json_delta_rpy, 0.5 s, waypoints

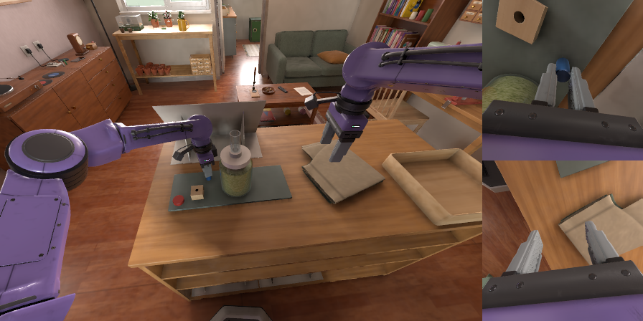R 518 -231 1100, 0 -1 -100, 100 5 0, 64. L 596 156 895, 0 0 -100, 90 44 0, 21. Base. Head 2 46. Camera 131 3 1438, 70 3 -72, 4 -100 0

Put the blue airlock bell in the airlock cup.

{"right": {"position": {"x": 0.1, "y": -0.1, "z": -0.1}}, "left": {"position": {"x": 0.2, "y": 0.0, "z": 31.8}, "rotation": {"roll": 0.1, "pitch": 0.0, "yaw": 0.0}, "grip": 0.00}, "head": {"pan": -0.1, "tilt": 0.0}}
